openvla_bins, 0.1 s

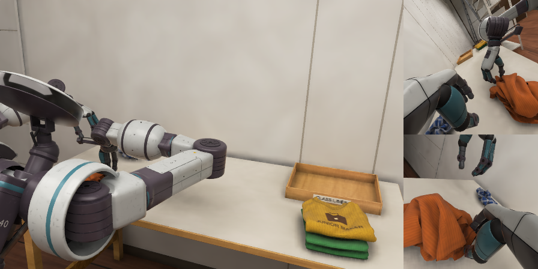R -403 165 1587, -2 95 31, -2 -31 95, 26, tips 21 35 153, 30 81 155, 6 81 154. L -535 1 1707, 15 95 27, -98 10 19, 40, tips 21 -28 153, 30 -88 155, 6 -88 155. Base. Camera 1487, 3 -95 -30

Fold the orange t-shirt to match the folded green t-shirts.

128 128 128 128 128 128 41 128 128 128 128 127 128 128 127 128 128 128 128 128 128 128 86 128 128 128 128 128 128 128 128 128 128 128 128
